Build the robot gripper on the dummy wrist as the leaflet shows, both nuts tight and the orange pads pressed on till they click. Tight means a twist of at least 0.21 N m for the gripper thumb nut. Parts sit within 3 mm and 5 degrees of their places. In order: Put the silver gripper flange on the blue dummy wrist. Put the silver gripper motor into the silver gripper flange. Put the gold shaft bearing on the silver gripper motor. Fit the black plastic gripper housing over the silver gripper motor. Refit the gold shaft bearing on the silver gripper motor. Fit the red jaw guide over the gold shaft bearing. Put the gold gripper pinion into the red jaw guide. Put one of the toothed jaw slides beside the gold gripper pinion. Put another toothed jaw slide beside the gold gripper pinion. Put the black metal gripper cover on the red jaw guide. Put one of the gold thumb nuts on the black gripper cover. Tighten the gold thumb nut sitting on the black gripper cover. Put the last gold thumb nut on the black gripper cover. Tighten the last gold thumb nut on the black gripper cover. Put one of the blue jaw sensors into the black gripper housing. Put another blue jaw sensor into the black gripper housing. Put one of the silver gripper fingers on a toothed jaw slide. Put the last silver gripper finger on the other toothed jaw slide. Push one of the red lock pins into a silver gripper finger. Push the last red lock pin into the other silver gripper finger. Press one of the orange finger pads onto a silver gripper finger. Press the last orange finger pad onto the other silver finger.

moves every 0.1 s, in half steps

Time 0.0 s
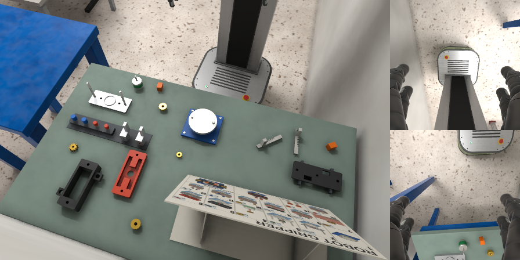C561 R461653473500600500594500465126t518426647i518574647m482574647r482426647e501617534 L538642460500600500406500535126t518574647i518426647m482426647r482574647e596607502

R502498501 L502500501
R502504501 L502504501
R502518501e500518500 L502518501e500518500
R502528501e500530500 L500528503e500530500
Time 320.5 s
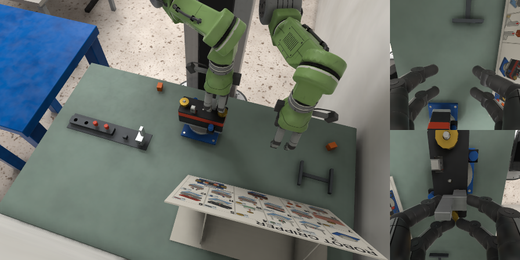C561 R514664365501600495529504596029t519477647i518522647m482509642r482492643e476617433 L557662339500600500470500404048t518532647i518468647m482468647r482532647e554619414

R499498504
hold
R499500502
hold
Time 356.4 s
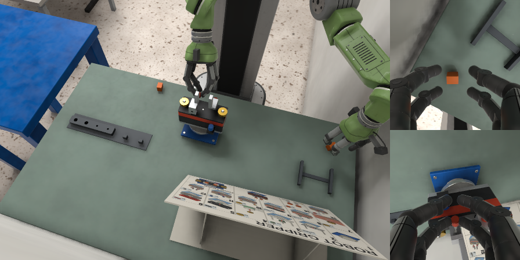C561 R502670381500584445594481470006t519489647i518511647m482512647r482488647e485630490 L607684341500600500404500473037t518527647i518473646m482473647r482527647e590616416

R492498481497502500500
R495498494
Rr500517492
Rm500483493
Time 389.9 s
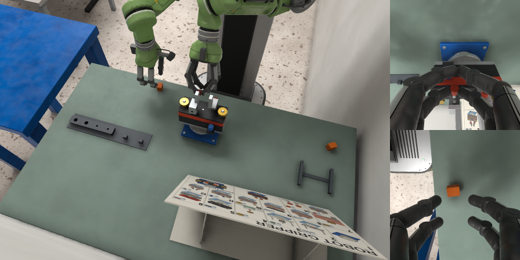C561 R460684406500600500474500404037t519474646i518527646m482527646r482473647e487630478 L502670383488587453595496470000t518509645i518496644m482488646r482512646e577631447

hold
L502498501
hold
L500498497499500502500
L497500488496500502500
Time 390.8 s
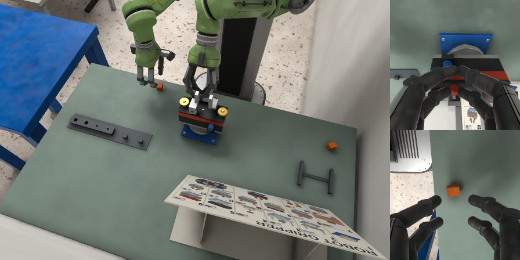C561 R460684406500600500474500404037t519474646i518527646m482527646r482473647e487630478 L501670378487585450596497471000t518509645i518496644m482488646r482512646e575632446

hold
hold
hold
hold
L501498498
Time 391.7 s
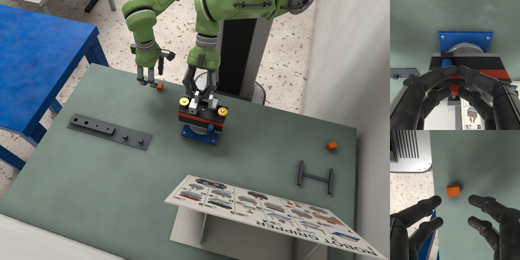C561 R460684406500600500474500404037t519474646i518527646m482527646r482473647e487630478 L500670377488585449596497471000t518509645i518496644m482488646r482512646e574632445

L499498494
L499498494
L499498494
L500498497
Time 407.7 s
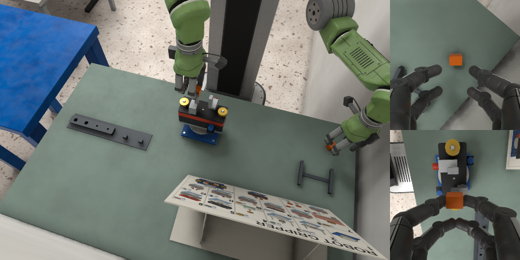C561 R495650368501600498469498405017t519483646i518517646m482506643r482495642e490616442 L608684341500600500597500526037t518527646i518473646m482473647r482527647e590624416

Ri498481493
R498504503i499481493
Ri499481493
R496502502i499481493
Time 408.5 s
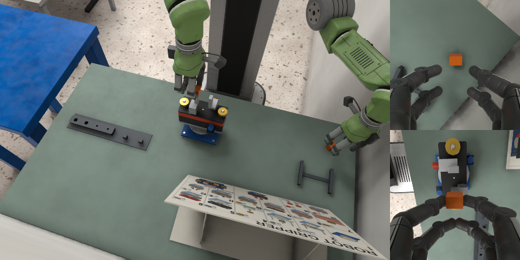C561 R494650369501600497469498405017t519483646i518517646m482506643r482495642e490616442 L608684341500600500597500526037t518527646i518473646m482473647r482527647e590624416

Ri499481493r500509496
R500498503
hold
R500502503
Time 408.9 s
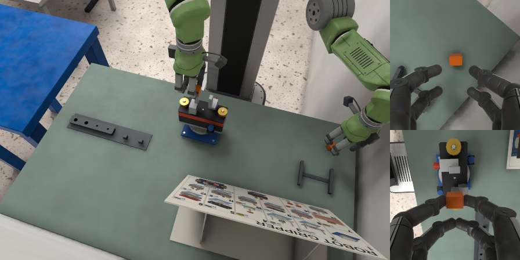C561 R494650369501600498469498405017t519484646i518517646m482506643r482495643e490616442 L608684341500600500597500526037t518527646i518473646m482473647r482527647e590624416

R500504503
R500504503
R499506504
R498504503
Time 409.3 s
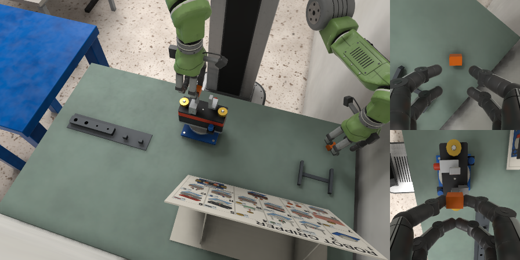C561 R495650369501600497469498405017t519484646i518517646m482506643r482495643e490616442 L608684341500600500597500526037t518527646i518473646m482473647r482527647e590624416

R499502502
R500502500
R498502499
R497498500
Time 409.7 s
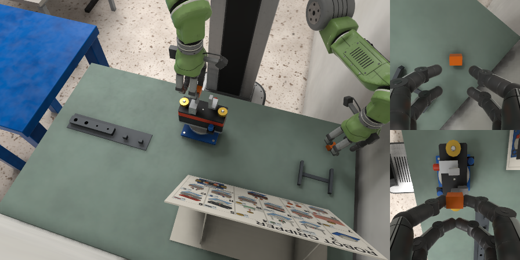C561 R495650368501600497469498405017t519484646i518517646m482506643r482495643e490616442 L608684341500600500597500526037t518527646i518473646m482473647r482527647e590624416

R499500502
R499500502
R496498502
R494498501t499514494m500492496r500508496
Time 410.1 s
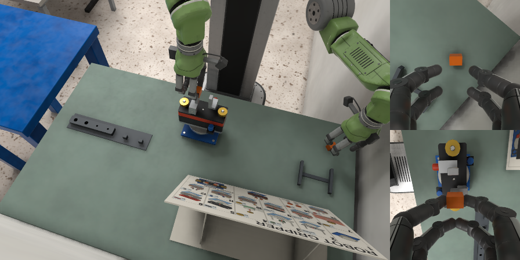C561 R495650368501600498469498405018t519484646i518517646m482506643r482495643e490616441 L608684341500600500597500526037t518527646i518473646m482473647r482527647e590624416

R497502500
R499506502
R499506504
R499506504
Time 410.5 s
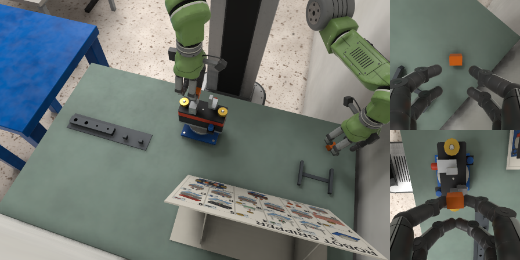C561 R494651368501600498469498405018t518484646i518517646m482506643r482495643e490617441 L608684341500600500597500526037t518527646i518473646m482473647r482527647e590624416

R500506503
R499506502502502501500
R498510503
R499510502
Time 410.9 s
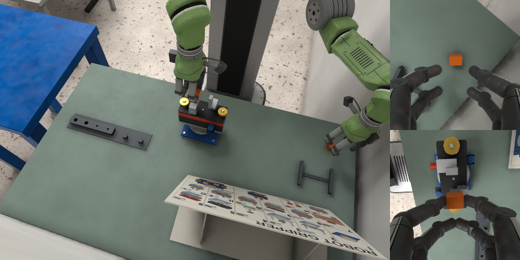C561 R494653368500600499468499405018t518484646i518517646m482506643r482495643e490618441 L608684341500600500597500526037t518527646i518473646m482473647r482527647e590624416

R499510502
R499510504501500498500
R499512504503500500500
R498512503
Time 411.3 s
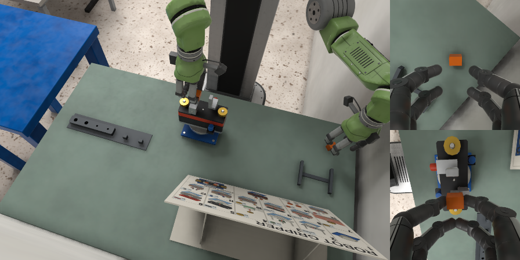C561 R495655368500600499468499405017t518484646i518517646m482506643r482495643e490618441 L608684341500600500597500526037t518527646i518473646m482473647r482527647e590624416

R496512502503498500500i499481492r500509496
R498512503501498498500i499480492
R496512505501500496500t501515494i499480492m500490495r500510495
R496512505501500496500t501516494i499480492
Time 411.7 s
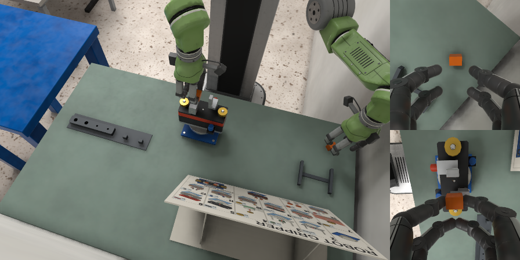C561 R495655368503600499469500405017t518483646i518516646m482506643r482495643e489619441 L608684341500600500597500526037t518527646i518473646m482473647r482527647e590624416

R496510505501498496500i499480492m500489495r500511495
R496508505501498496500i499480492
R496510505501500496500i499480492
R499500502500500500500i499480492r500511494
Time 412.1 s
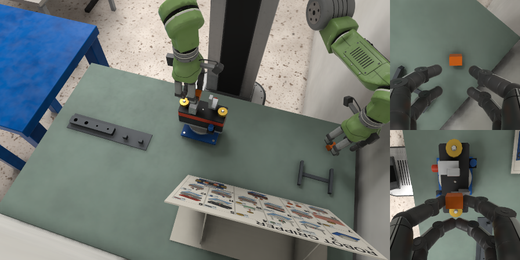C561 R495655368507600499470501405017t519483646i518516646m482506643r482495643e489619441 L608684341500600500597500526037t518527646i518473646m482473647r482527647e590624416

Ri499480492
R499502502500500503500i499480492
Ri499480492
Ri499480492
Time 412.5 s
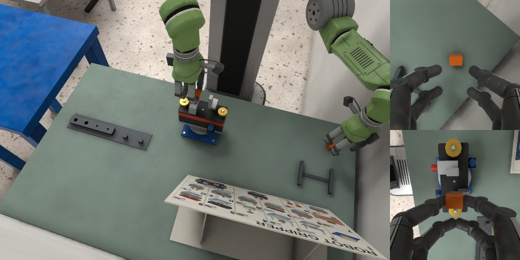C561 R495655368506600499470500405017t519483646i518516646m482506643r482495643e489619441 L608684341500600500597500526037t518527646i518473646m482473647r482527647e590624416

Ri499480492m500490495r500510495 L499508502
R499502502i499481492r500509495 L500530503500496500500
Rt500510496i499488496m500494497r500506497 L501546506500494500500
R499500502t500502500i500498500m500499500r500501500 L501546506500496500500
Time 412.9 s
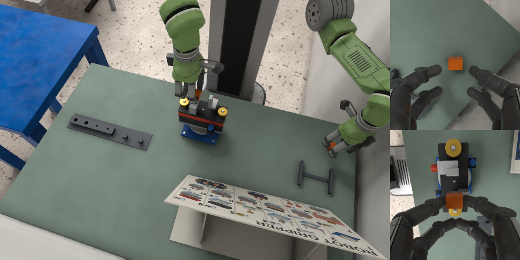C561 R495655368505600499470500405017t519483646i518517646m482506643r482495643e489619441 L608690341500600500596500528037t518527646i518473646m482473647r482527647e590625416

R499498502t500499500i500501500m500501500r500499500 L500536503t500496500i500504500m500505500r500495500
Rt500499500i500501500m500501500r500499500 L500518503t500491500i500510500m500510500r500490500
Rt500498500i500502500m500502500r500498500 L499504502t500489500i500512500m500512500r500488500
Rt500498500i500502500m500502500r500498500 Lt500497500i500502499m500503499r500497499
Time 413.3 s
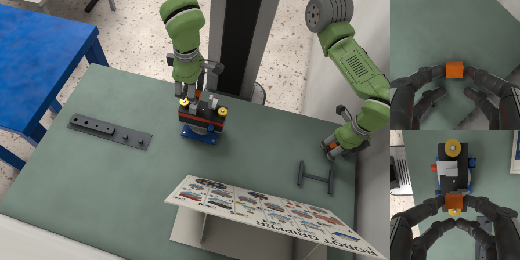C561 R495655368505600499470501405022t519481647i518518646m482508643r482493643e489619441 L608695341500600500596500529022t518519646i518481647m482481647r482519647e590626416

Rt500493500i500507500m500511502r500489502 Lt500492498i500512496m500513496r500487496
Ri500506500m500513502r500486502 Lt500485494i500523490m500522490r500478490
R498492503t499497499i500504500m500512502r500487502 Lt500477490i500532484m500531484r500469484
R498474503t499500500m500508502r500491502 Li500530485m500523487r500477487
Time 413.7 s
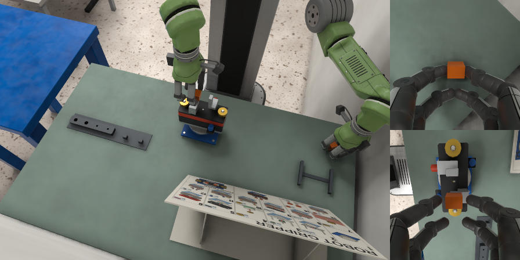C561 R495654368505600499470500405034t519474647i518524646m482520645r482481645e489618441 L608695341500600500596500529017t518517646i518484645m482495642r482506642e590626416

R481468508 Li500529486m500519490r500481490
R444480517500500503500r500497501 Lt500480491i500528488m500517492r500483492
R412496525502500504500 Li500526488m500516492r500484492
R394506532502500504500m500501500 Lt500482492i500525489m500515493r500486493
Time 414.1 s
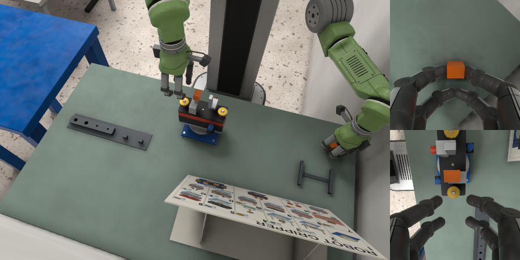C561 R484650371504600499470500405033t518475647i518524646m482523646r482476646e485615443 L608695341500600500596500529017t518517646i518484646m482495643r482505642e590626416

R390510531501500506500 Lt500483493i500524489m500513493r500487493
R397510528501500506500 Lt500484493i500523490m500512494r500488494
R415506525501500506500 Li500522490
R441504517 Lt500485494i500521491m500511495r500489495
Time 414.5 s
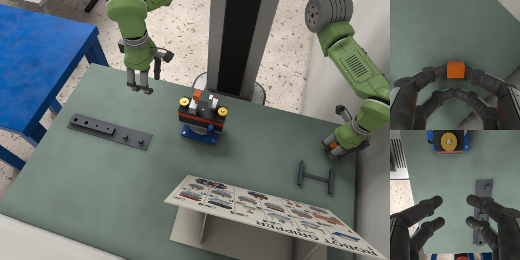C561 R461652376501600500470500405033t518475647i518524646m482524646r482476646e479616447 L608695341500600500596500529017t518517646i518484646m482495643r482506643e590626416

R466502511
R485500506
Re502458507 Li500520492m500510495r500490495
hold
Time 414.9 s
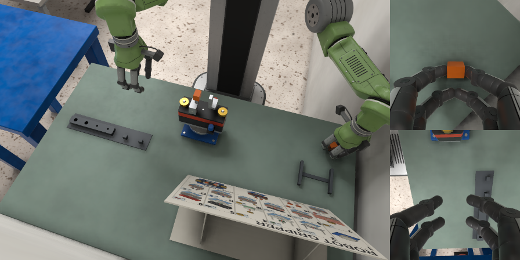C561 R457653377500600500470500405033t518475647i518524646m482524646r482476646e478616447 L608695341500600500596500529017t518517646i518484646m482495643r482506643e590626416

Lt500486494
Lm500509495r500491495
hold
L500498503
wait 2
L496476505500498500500
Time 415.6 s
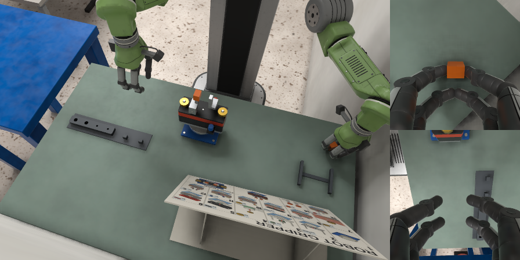C561 R457653377500600500470500405033t518475647i518524646m482524646r482476646e478616447 L608695342500600500596500529017t518517646i518484646m482495643r482506643e590626416

L488452506500496500500t500485494i500521491m500510495r500490495
L464430510498490499500
L439416516500482500500
L424404519500478500500
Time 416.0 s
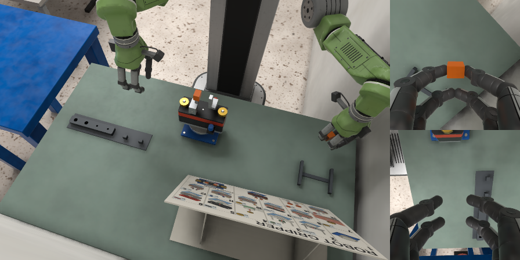C561 R457653377500600500470500405033t518475647i518524646m482524646r482476646e478616447 L599678344500600499592500539017t518517646i518484646m482495643r482506642e587625420

L416400520502476501500
L413398521502476501500
L413400521502474501500
L409406523502472501500
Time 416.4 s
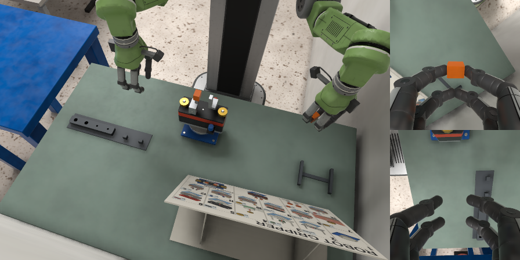C561 R457653377500600500470500405033t518475647i518524646m482524646r482476646e478616447 L580656348501600499583500555017t518517646i518484646m482495643r482506642e582620422

L400416524503472502500
L388436527503468502500
L380456531502464501500
L375476534502462501500
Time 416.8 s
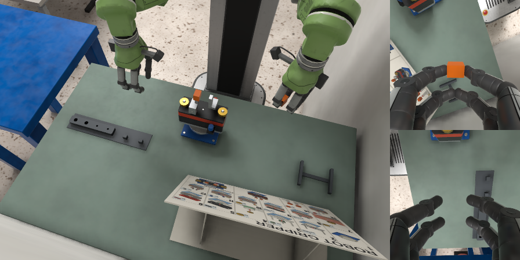C561 R457653377500600500470500405033t518475647i518524646m482524646r482476646e478616447 L555644353501600499567500575017t518517646i518484646m482495643r482506642e575611423

L370492533502462501500
L369498532502462501500
L370500533500462503500
L379502532500464503500
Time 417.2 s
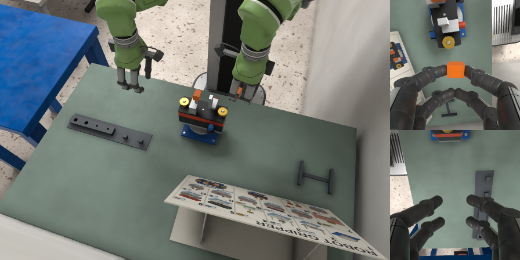C561 R457653377500600500470500405033t518475647i518524646m482524646r482476646e478616447 L526644360501600500543500590017t518517646i518484646m482495643r482506642e566609421

L392504528500468503500
L426512521499478502500
L460520512499488502500
L485514506
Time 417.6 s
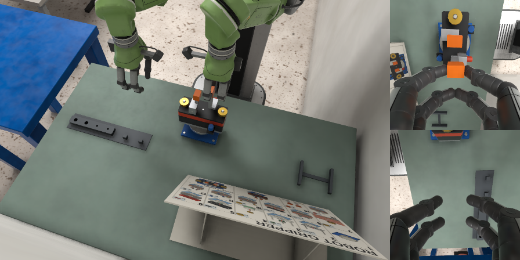C561 R456653377500600500470500405033t518475647i518524646m482524646r482476646e478616447 L512647363501600500529500596017t518517646i518484646m482495643r482506642e557612419

hold
L503500502500500503500
hold
hold
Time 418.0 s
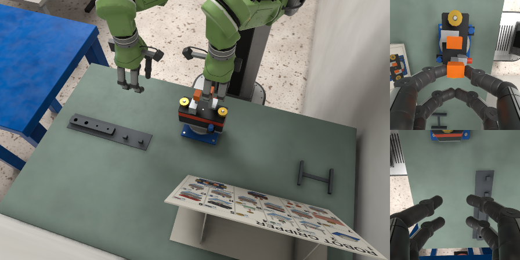C561 R457653377500600500470500405033t518475647i518524646m482524646r482476646e478616447 L512648363500600500529500596017t518517646i518484646m482495643r482506642e558613419

hold
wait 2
L504498501
hold
hold
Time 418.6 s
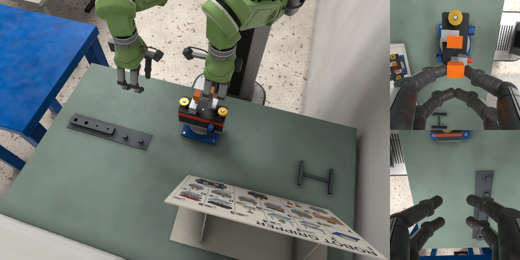C561 R457653377500600500470500405033t518475647i518524646m482524646r482476646e478616447 L512648363500600500529500596017t518517646i518484646m482495643r482506642e558613419

hold
hold
L502502501500500503500
L504504501502500504500
L504502501504500505500
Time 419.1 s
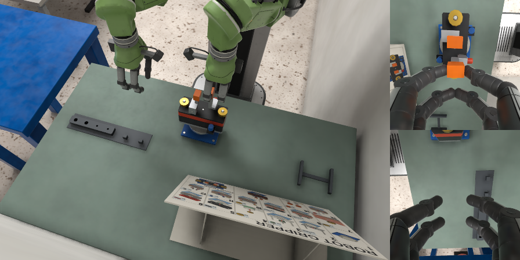C561 R457653377500600500470500405033t518475647i518524646m482524646r482476646e478616447 L513648363498600501529500596017t518517646i518484646m482495643r482506642e558613419

L504502501
L504502501502500504500
L504504501504500505500
L506504499
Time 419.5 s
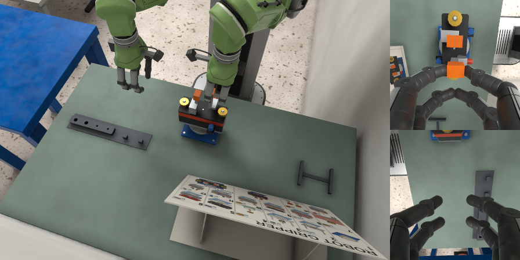C561 R457653377500600500470500405033t518475647i518524646m482524646r482476646e478616447 L513649363495600503529499596017t518517646i518484646m482495643r482506642e559615419

L503504500502500504500
L502506501
L503510502
L502510501
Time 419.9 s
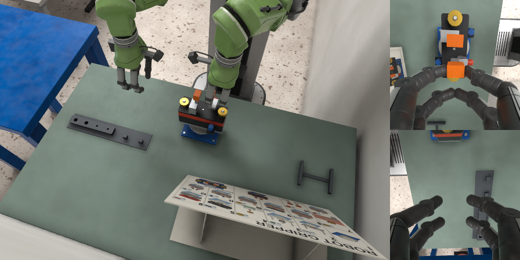C561 R457653377500600500470500405033t518475647i518524646m482524646r482476646e478616447 L513651363493600504529498596017t518517646i518484646m482495643r482506642e560616419

L502510501
L502508501
L502508501
L502508501
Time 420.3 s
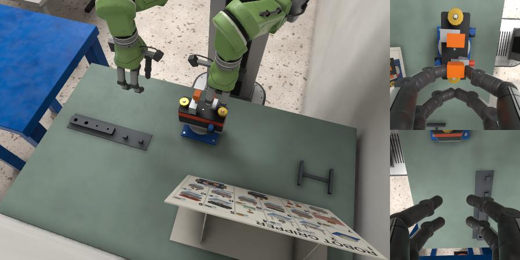C561 R457653377500600500470500405033t518475647i518524646m482524646r482476646e478616447 L513653362493600504529498596017t518517646i518484646m482495643r482506642e560618419

L503510502
L503510502
L500508503
hold
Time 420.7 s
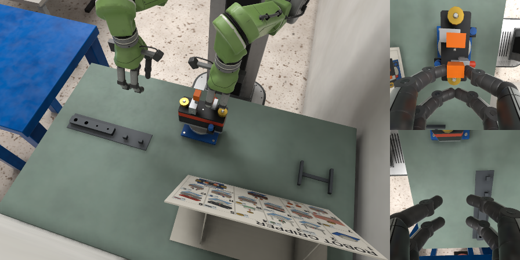C561 R457653377500600500470500405033t518475647i518524646m482524646r482476646e478616447 L513655362493600504529498596017t518517646i518484646m482495643r482506642e560619419

hold
L503504502
hold
L502502504
L499502504
L496500505t500492498i500511497m500505498r500495498
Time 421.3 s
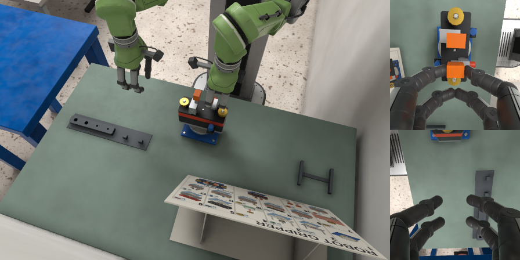C561 R457653377500600500470500405033t518475647i518524646m482524646r482476646e478616447 L513655362493600504529498596017t518517646i518484646m482495643r482506642e560619419

Lt501500500i500501500m500501500r500499500
L500498503t500501500i500499500m500499500r500501500
Lt500502500i500499500m500498500r500502500
Li500498500m500498500r500502500
Lt500502500i500498500m500497500r500503500
